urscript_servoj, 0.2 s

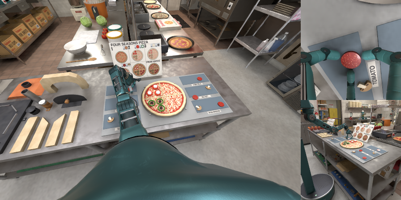R joints -11 52 51 -33 -81 -124, 673 54 16, 1 0 -100, -69 72 0, 51, tips 0 -34 139, 30 17 139, -30 17 139. Torso joints 626. Base. Head -10 55. Camera 99 -13 650, 57 -10 -82, -18 -98 0
servoj([-0.1915, 0.9115, 0.8950, -0.5803, -1.4069, -2.1616])
rq_move(166)
set_thumb([0.000, -0.034, 0.139])
set_index([0.030, 0.017, 0.139])
set_middle([-0.030, 0.017, 0.139])
set_torso([0.626])
set_base([0.000, 0.000, 0.0000])
set_head([-0.1827, 0.9594])

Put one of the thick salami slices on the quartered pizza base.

servoj([-0.1907, 0.9115, 0.8824, -0.5796, -1.4005, -2.1578])
rq_move(164)
set_thumb([0.000, -0.035, 0.140])
set_index([0.029, 0.017, 0.139])
set_middle([-0.030, 0.017, 0.140])
set_base([0.000, 0.000, 0.0004])
set_head([-0.1811, 0.9594])
